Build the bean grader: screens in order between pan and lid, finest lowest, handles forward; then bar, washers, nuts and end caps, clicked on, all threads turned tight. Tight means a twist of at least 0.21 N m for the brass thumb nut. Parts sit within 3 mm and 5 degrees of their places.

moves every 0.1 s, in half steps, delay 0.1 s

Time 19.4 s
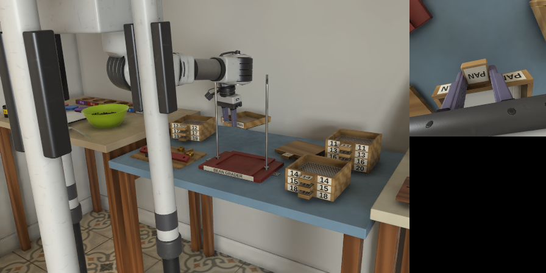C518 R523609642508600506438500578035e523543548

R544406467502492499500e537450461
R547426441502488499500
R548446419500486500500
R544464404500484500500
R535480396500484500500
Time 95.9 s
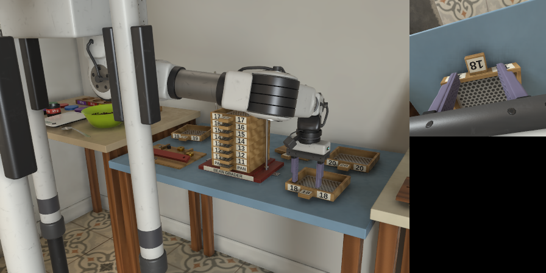C518 R569624512500600500421500561060e530542433

hold
R501516502498500501500
R503532501
R503542501
R503542501e501518510
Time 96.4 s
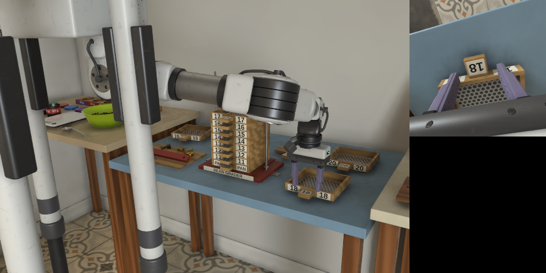C518 R570629512500600499421500561060e530546435

R501534504
R502526506
hold
hold
R500500500
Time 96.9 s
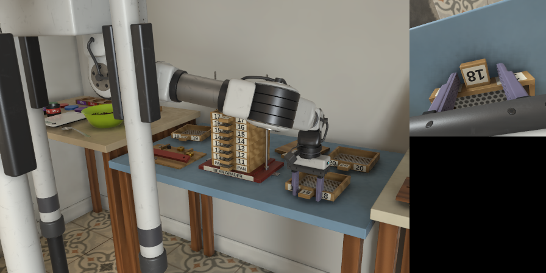C518 R570635513500600499421500561060e531548437

R500500500500500500460
R500500500500500500460
R500500500500500500460
hold
R500500500500500500460
R500500500500500500460
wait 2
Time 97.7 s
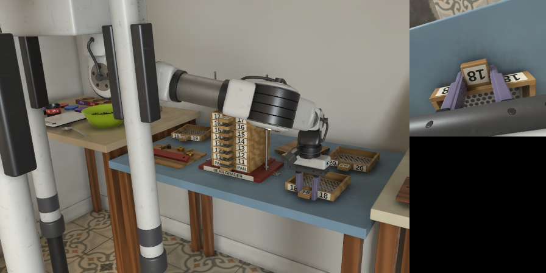C518 R570635513500600499421500561035e531548437

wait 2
R500476500
R498448501
R487418500e498452484
R471400497e492442471
R454396497e489440470
